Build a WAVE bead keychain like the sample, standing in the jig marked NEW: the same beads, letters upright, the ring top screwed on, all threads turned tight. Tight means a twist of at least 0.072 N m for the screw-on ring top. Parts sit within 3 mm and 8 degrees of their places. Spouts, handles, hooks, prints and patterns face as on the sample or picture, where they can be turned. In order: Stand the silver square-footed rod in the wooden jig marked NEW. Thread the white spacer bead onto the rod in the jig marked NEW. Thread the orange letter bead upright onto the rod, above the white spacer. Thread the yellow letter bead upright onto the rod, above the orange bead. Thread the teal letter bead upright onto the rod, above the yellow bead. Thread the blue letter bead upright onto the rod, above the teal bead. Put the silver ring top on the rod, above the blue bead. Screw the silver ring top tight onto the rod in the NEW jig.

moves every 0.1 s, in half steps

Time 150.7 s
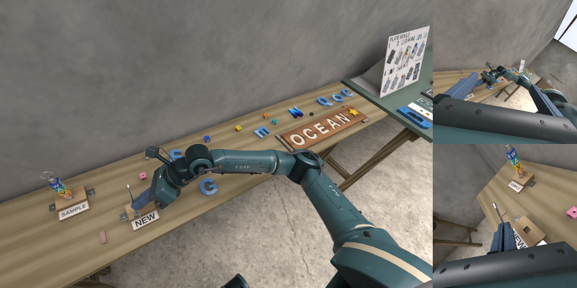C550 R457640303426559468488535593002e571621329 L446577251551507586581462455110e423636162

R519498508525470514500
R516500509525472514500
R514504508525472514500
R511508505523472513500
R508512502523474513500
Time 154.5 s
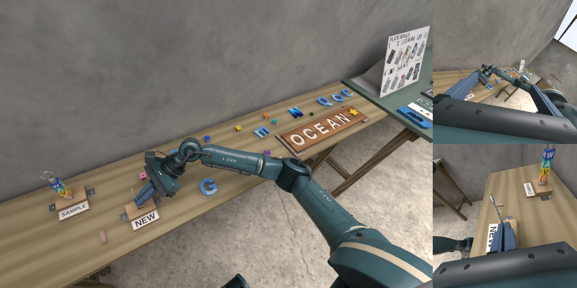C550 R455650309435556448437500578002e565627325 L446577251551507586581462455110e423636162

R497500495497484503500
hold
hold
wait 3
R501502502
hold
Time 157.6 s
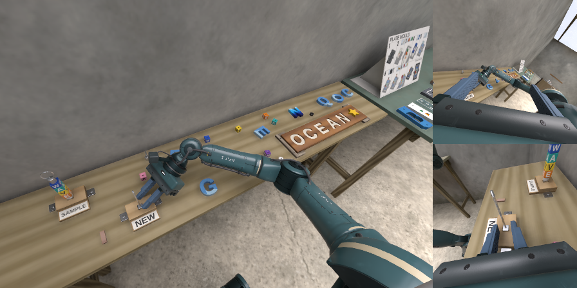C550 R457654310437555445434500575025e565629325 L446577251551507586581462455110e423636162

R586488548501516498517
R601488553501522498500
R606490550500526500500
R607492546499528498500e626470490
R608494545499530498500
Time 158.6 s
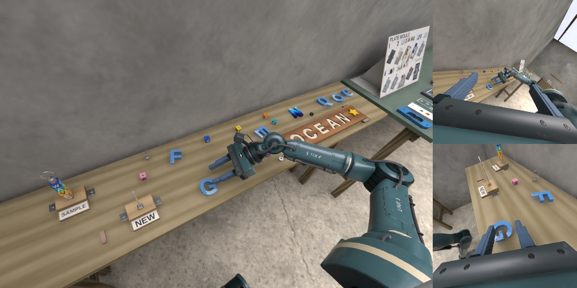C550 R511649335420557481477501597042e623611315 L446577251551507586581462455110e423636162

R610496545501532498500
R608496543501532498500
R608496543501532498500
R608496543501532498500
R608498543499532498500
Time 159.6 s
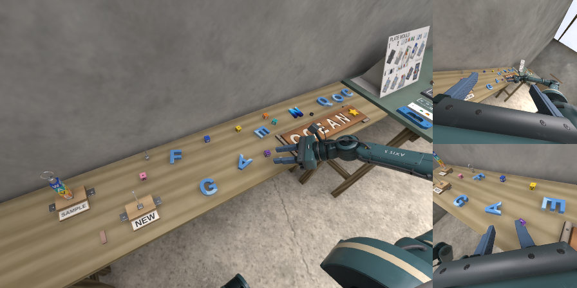C550 R567648357425560527535500594042e644577288 L446577251551507586581462455110e423636162

R577518535499530498500
R541524523501522498500
R509528511501514498500
R493520502
hold
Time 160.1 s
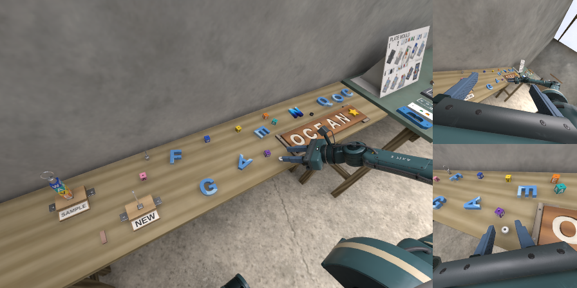C550 R576653363432562540550500587042e645578286 L446577251551507586581462455110e423636162

hold
hold
hold
R493508502500500500491
R486516504
R484524504
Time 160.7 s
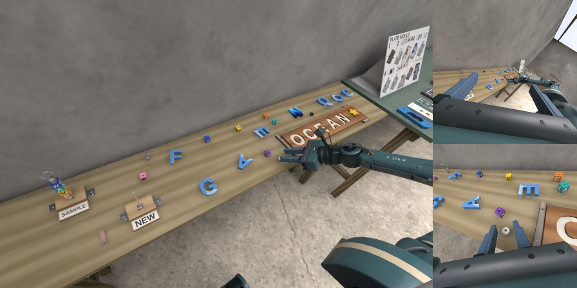C550 R574656363432562540550500587033e644579288 L446577251551507586581462455110e423636162

R489526503
R493522502
R498518501
hold
R500502500
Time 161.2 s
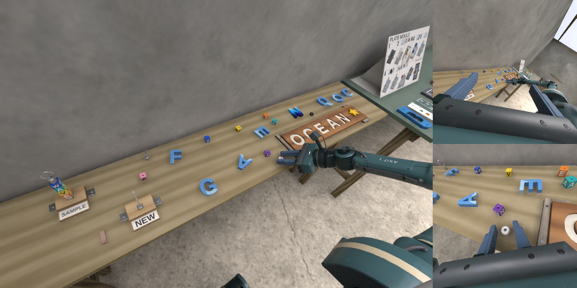C550 R573660363432562540550500587033e644582290 L446577251551507586581462455110e423636162

hold
R500500500500500500476
hold
hold
hold
hold
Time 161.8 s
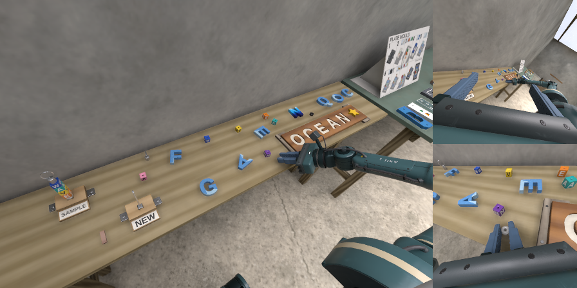C550 R573660363432562540550500587016e644582290 L446577251551507586581462455110e423636162

hold
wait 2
R499480498499496502500
R493458496499492504500
R467440492496482507500
R433438486495474511500
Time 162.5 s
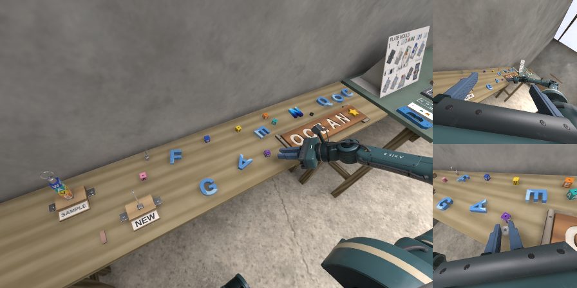C550 R569651362426560532542503591016e644579289 L446577251551507586581462455110e423636162

R405450482495472511500
R392466478497474512500
R384478476497474512500
R384482476495474511500
R385482474495476509500
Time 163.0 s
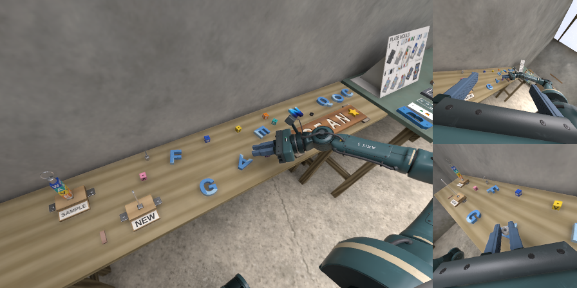C550 R540643356416553511519510598016e639587300 L446577251551507586581462455110e423636162

R385478472498476508500
R387476466498474508500
R391474466498474506500e445576552
R394472462499474504500e435566552
R394468458499472502500e426556551
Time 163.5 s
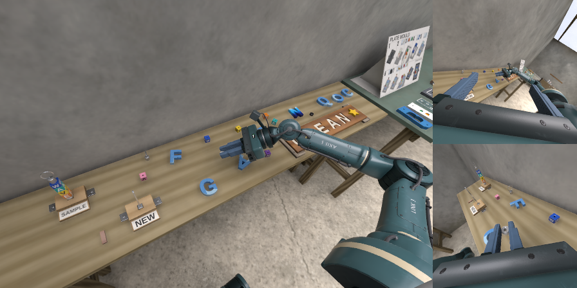C550 R512637347413549490495513599016e626606314 L446577251551507586581462455110e423636162

R397468453499472502500e416548550
R400464451502472501500e413534547
R402462450504474499500e408524544
R405460449504476499500e403514540
R407460447505478497500e402502536
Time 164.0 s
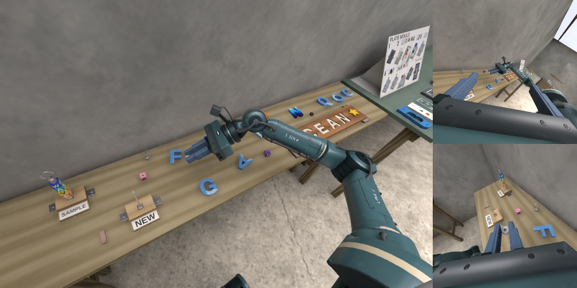C550 R486627334418550470472511595016e603615326 L446577251551507586581462455110e423636162

R410458444507478496500
R413456443507480496500
R413454441507482496500
R416450439508484494500
R419452436510486495500
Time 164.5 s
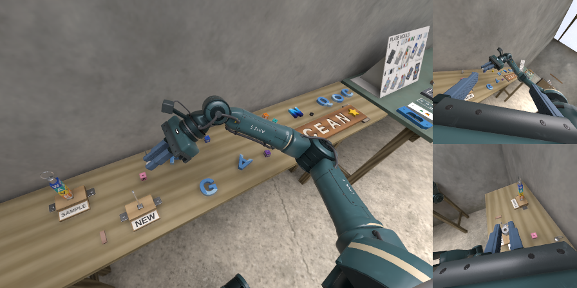C550 R463615319427556461456506590016e576611332 L446577251551507586581462455110e423636162

R425466438509490497500
R432490442509492497500
R455530462507494496500
R482564484507496498500
R498566499504498499500
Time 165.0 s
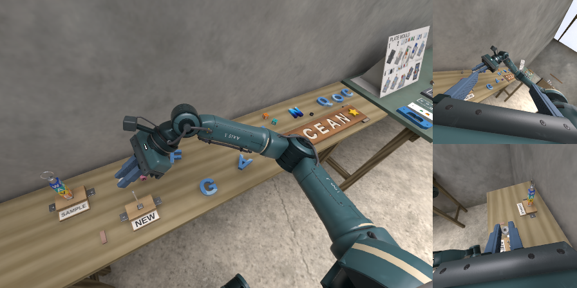C550 R451621309431561461451501587016e561608330 L446577251551507586581462455110e423636162

R502544501
R500520500502498499500
R500508500
R500500500500500500500
hold
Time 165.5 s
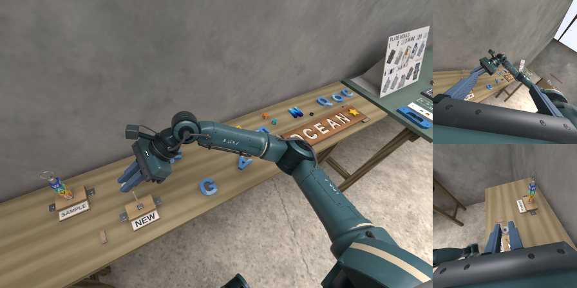C550 R451625309432562461450500587016e561611330 L446577251551507586581462455110e423636162

hold
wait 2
R508506500
R515514500
R515518500
R508518500
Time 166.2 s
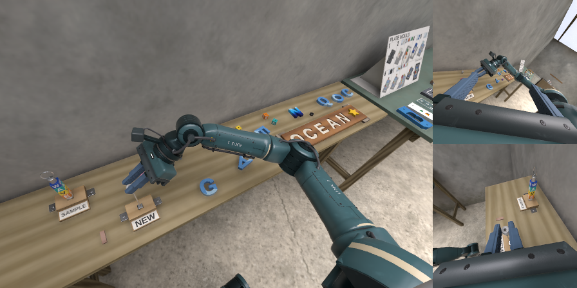C550 R454627309431561461450500587016e564612330 L446577251551507586581462455110e423636162

R504518499
R502518501
R500516500
R500514500
R500508500
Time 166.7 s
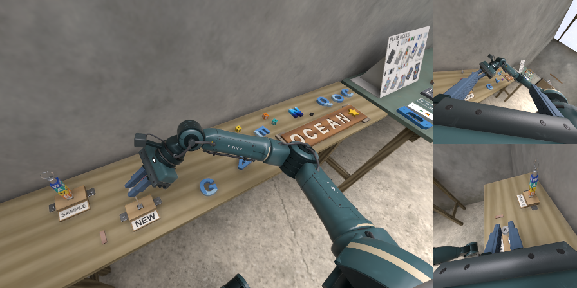C550 R454631309432561461450500587016e565614330 L446577251551507586581462455110e423636162

hold
hold
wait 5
R500512500
R500528500
R500546500
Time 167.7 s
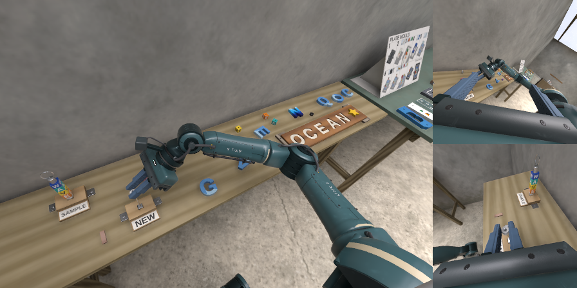C550 R454635309432561461450500587016e565616330 L446577251551507586581462455110e423636162

R500556500
R500560500
R499560502
R500558500
R500554500
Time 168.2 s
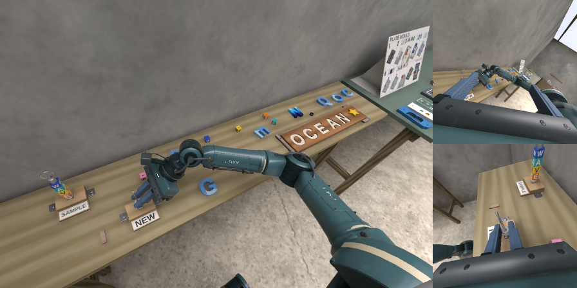C550 R454650309432561461450500587016e566623327 L446577251551507586581462455110e423636162

R500538500
R500524500500500500524
hold
R500504500
hold
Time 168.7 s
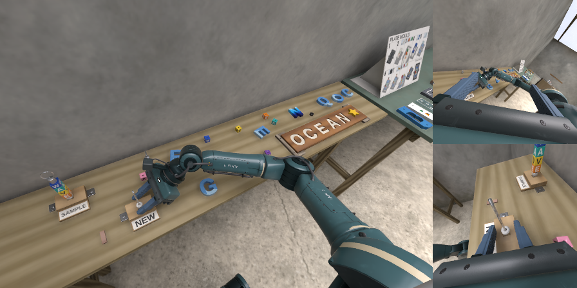C550 R454655309432561461450500587038e567626326 L446577251551507586581462455110e423636162

hold
hold
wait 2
R516494511
R537490523500502500500
R562488545500508500500e566482511
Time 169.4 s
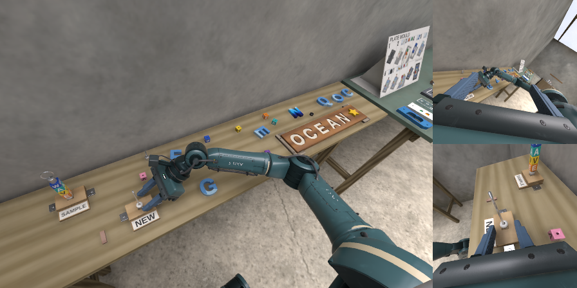C550 R459653312431561461451500587040e570625327 L446577251551507586581462455110e423636162

R578488561500516500500e585480509
R585488573500524500500
R585490578499528502500
R584492581499530502500
R584494583500532500500
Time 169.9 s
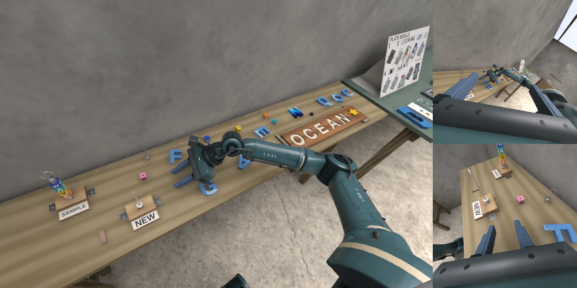C550 R481651332424561479473500596040e594620327 L446577251551507586581462455110e423636162

R584494583500534500500
R584494583501534502500
R586496584501534502500
R585494586500534500500
R586494584500534500500
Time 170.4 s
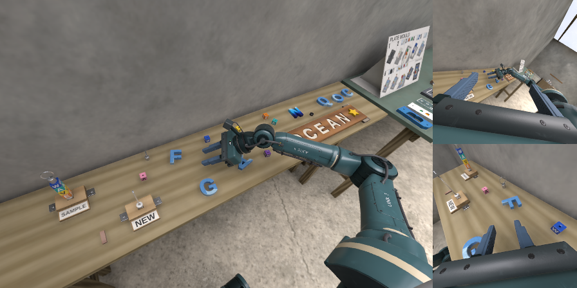C550 R503649354420560503503499600040e613613321 L446577251551507586581462455110e423636162

R586494584499534502500
R586496584499534502500
R585496586501534502500
R584496583502534501500
R586496584500534500500
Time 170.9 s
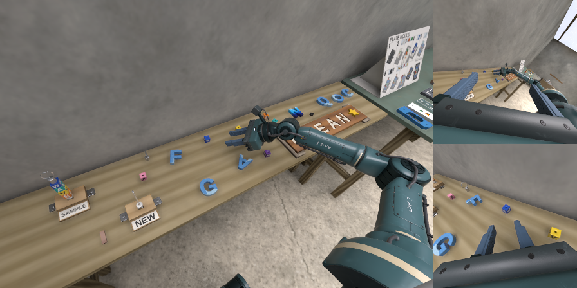C550 R525648376424559528533499594040e625607315 L446577251551507586581462455110e423636162

R584494583499534502500
R584496581499534502500
R585496579502534501500
R585498579502534501500
R583498579499534502500
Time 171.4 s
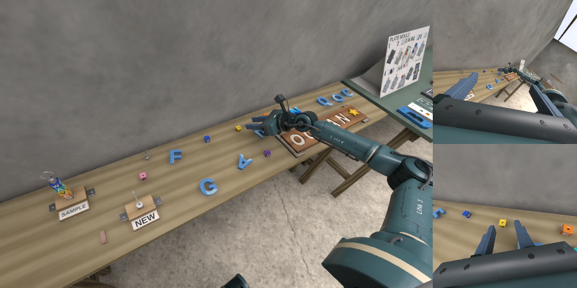C550 R547647397435558549560499580040e629603312 L446577251551507586581462455110e423636162

R581500578499532502500
R579500578500532500500
R578502575502534501500
R569508571502534501500e486506512
R559516561499530502500e484506512
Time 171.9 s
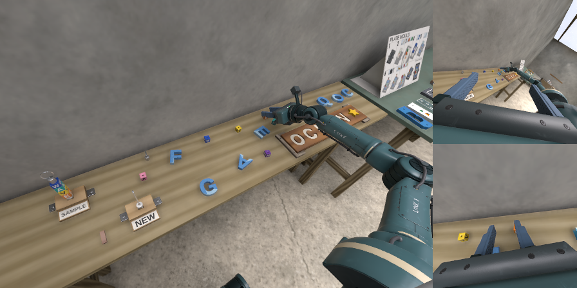C550 R566648416452557566581500559040e627604313 L446577251551507586581462455110e423636162

R531522543499522502500
R508526521500514500500
R496518507
hold
hold
hold
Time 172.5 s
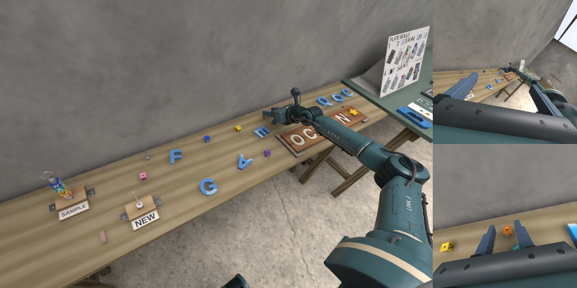C550 R568652420457557570585500552040e624606315 L446577251551507586581462455110e423636162

R499506504500508500494
R498514508500514500500
R495522511500518500500
R497526512500518500500
R498526508500514500500
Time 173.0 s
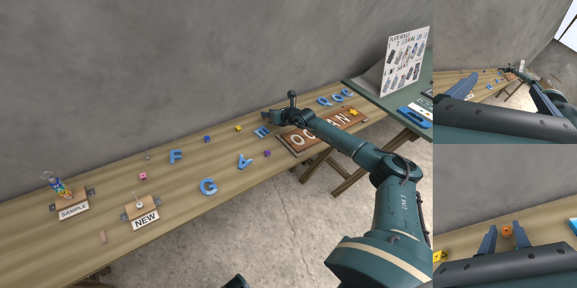C550 R568656422466557574591500542034e622608317 L446577251551507586581462455110e423636162

R501522502
R500514500
hold
hold
R500500500500500500477
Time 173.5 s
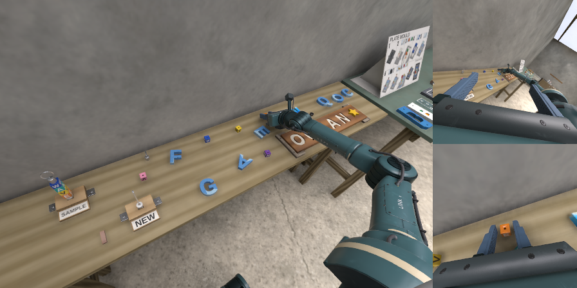C550 R568660423468557575592500539034e621609317 L446577251551507586581462455110e423636162

hold
hold
hold
hold
hold
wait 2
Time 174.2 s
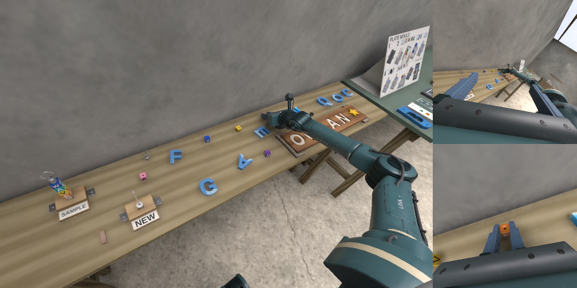C550 R568660423468557575592500539019e621609317 L446577251551507586581462455110e423636162

R500480500500494500500
R495460494500488500500
R474446476500478500500
R445446452500468500500
R427452437500464500500
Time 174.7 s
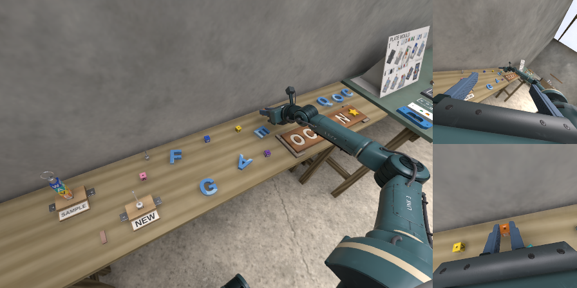C550 R562650418457558570585500552019e624606316 L446577251551507586581462455110e423636162

R418462426500462500500
R413472420500464500500
R411476419500464500500
R411478419500466500500
R411478419500466500500
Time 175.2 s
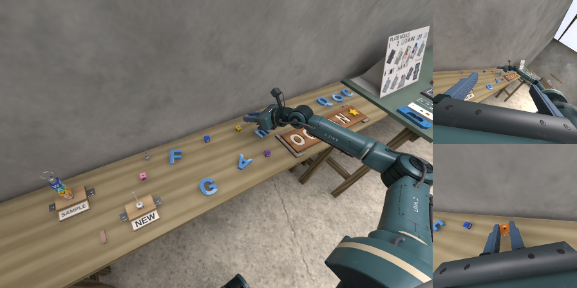C550 R538642396436557551562500578019e626603314 L446577251551507586581462455110e423636162

R414480418500466500500
R414480418500466500500
R414480418500466500500e481502515
R413482420500466500500
R416482419500466500500
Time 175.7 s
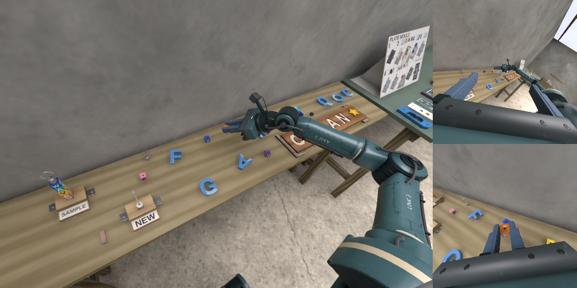C550 R518637377425557532539499592019e622604317 L446577251551507586581462455110e423636162

R416484417498466499500
R416482419499466502500
R417482421499468502500
R418482419500468500500
R420482420500468500500
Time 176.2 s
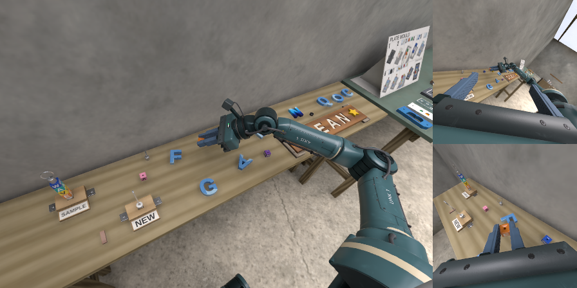C550 R494632353418557506507500600019e611609323 L446577251551507586581462455110e423636162

R420484420500468500500
R421484420500468500500
R423484423500468500500
R425484423500470500500e421502520
R425484423500470500500
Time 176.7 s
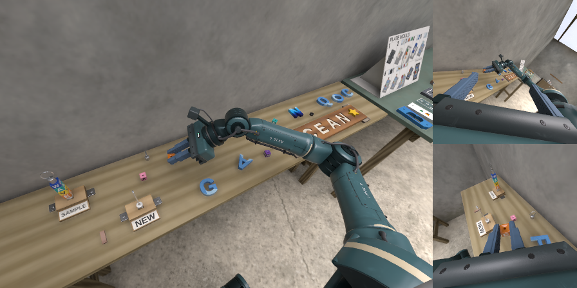C550 R474628333420557483479500598019e592612329 L446577251551507586581462455110e423636162

R427484424500470500500
R429486425500470500500
R430486427500470500500
R433486432500472500500
R439490438500474500500
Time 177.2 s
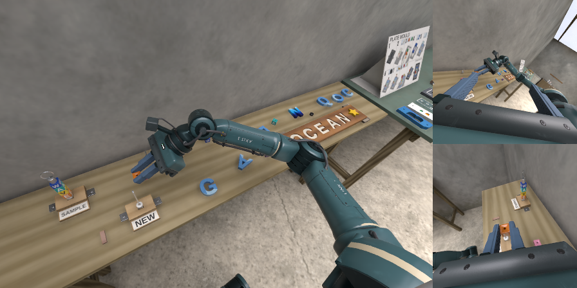C550 R456624314428558462454500589019e570613331 L446577251551507586581462455110e423636162

R457498456500480500500
R476504474500488500500
R492506491
R499502498499498502500
R500500500
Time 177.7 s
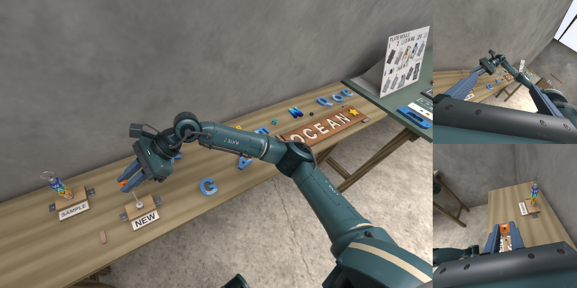C550 R451624309431557456446500584019e562613330 L446577251551507586581462455110e423636162

R500500500500500500500
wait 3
R508504500
R515510500
R516514503
R510516501
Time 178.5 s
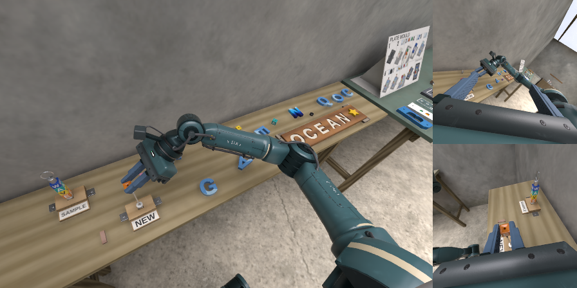C550 R453626309431557456447500585019e564614330 L446577251551507586581462455110e423636162

R506518500
R502518501
R499516502
R500514500
hold
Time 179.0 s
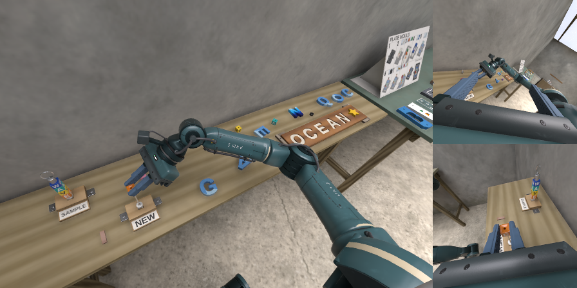C550 R454630309431557456446500584019e565616329 L446577251551507586581462455110e423636162

hold
hold
R500518500
R499536502
R499554502
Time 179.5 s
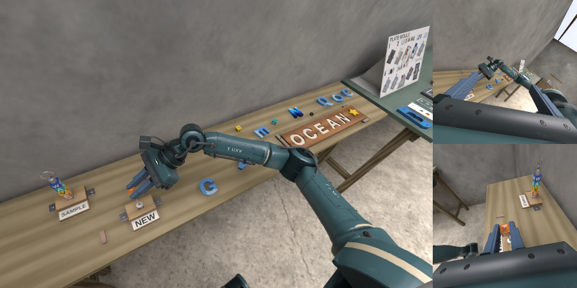C550 R454635309431557456446500584019e566618329 L446577251551507586581462455110e423636162

R500562500
R498566499
R500562500
R500548500
R500532500500500500521
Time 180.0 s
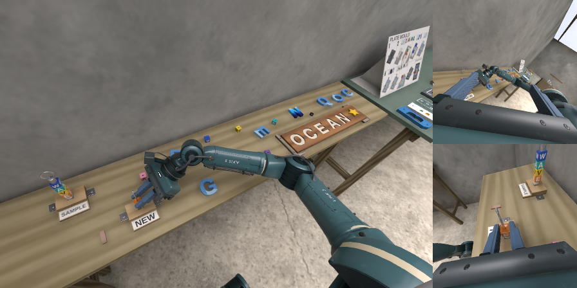C550 R454650309431557456446500584020e567625327 L446577251551507586581462455110e423636162

hold
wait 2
R500500500
hold
hold
R516496511
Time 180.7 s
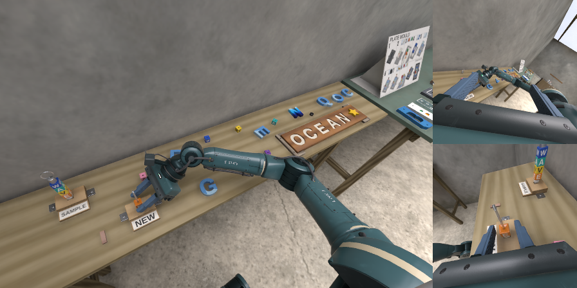C550 R454651309431557456446500584040e567626326 L446577251551507586581462455110e423636162

R534490525500502500500
R557488546500510500500
R574488561500520500500
R582490576500530500500
R580492582500536500500e596472499
